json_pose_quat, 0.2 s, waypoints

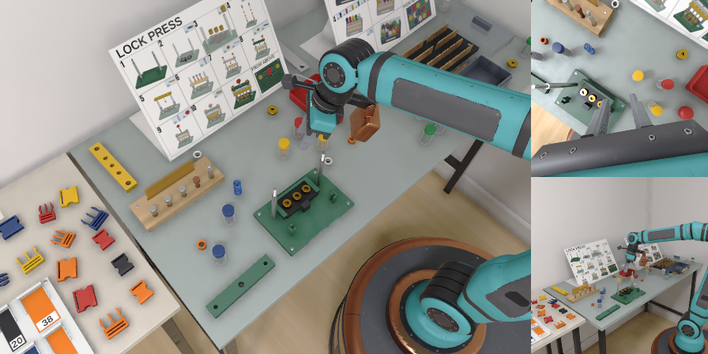R 526 -55 145, 26 13 -96, 44 -90 -1, 35. Camera 304 525 949, 26 -47 -84, -88 -48 0
{"arm": {"position": [0.526, -0.055, 0.145], "rotation": [0.036, -0.963, -0.223, -0.144], "gripper": 0.035}}

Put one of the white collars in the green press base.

{"arm": {"position": [0.483, -0.102, 0.126], "rotation": [0.031, -0.969, -0.179, -0.165]}}
